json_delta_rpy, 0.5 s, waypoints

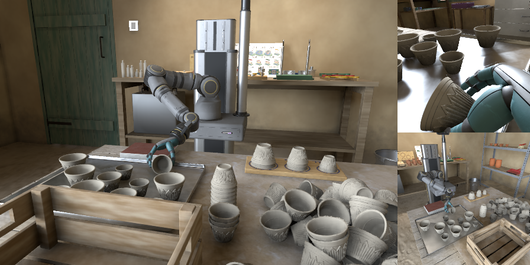R 523 -77 32, 73 19 -66, 25 -97 0, 65, tips 13 0 105, 18 78 105, 3 78 105. Base. Camera 1384 247 379, -95 -21 -25, -22 98 0

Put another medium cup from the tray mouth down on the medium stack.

{"arm": {"position": {"x": 0.6, "y": -0.2, "z": -0.2}, "rotation": {"roll": 0.2, "pitch": -1.2, "yaw": -0.1}, "grip": 0.69, "thumb": {"thumb_x": 0.0, "thumb_y": 5.0, "thumb_z": 0.0}, "index": {"index_x": 0.0, "index_y": -6.0, "index_z": 0.0}, "middle": {"middle_x": 0.0, "middle_y": -5.0, "middle_z": 0.0}}, "base": {"forward": 0.2, "left": -0.4, "turn_left": 0.0}}
